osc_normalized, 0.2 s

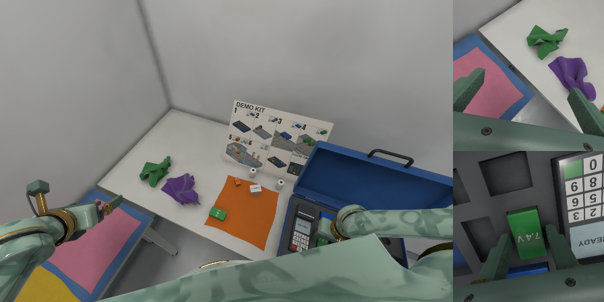R 169 -389 48, 1 0 -100, 57 82 0, 46. L 353 298 278, 67 0 -74, -1 -100 -1, 110. Base. Head -12 52. Camera 95 -15 749, 61 -12 -78, -20 -98 0

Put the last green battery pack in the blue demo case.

[0.003, 0.012, 0.130, 0.000, 0.001, -0.014, 0.17, 0.000, 0.000, 0.000, 0.000, 0.000, 0.000, -1.00, 0.000, 0.000, 0.000, 0.000, 0.000]
